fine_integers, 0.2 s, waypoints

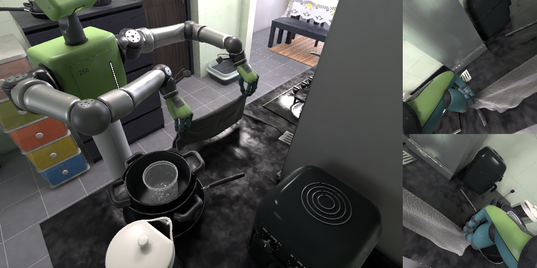R 443 104 1036, 0 0 -100, 97 -26 0, 0, tips 15 35 124, 22 49 125, 7 49 126, -13 47 122, -28 49 110. L 532 435 1038, 1 0 -100, -97 25 -1, 0, tips 14 -37 125, 19 -54 126, 3 -51 126, -13 -47 122, -27 -49 109. Camera 917 -414 1659, -44 58 -69, 81 59 -3
44316,10379,103574,24914,19110,-35,0,1548,3498,12374,2219,4886,12519,705,4876,12598,-1284,4655,12196,-2786,4857,10958,53151,43474,103803,-19199,24715,-48,0,1445,-3719,12497,1949,-5360,12639,341,-5074,12616,-1252,-4690,12173,-2718,-4887,10944

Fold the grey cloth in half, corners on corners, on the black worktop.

38358,11416,104402,24721,19353,-12,9,1839,6475,11059,1909,3140,11641,509,3858,12044,-1282,4733,12193,-2777,4853,10958,45976,44808,104687,-19503,24566,-129,0,1950,-7146,10836,1953,-3310,11737,451,-4023,12092,-1251,-4709,12171,-2710,-4884,10944
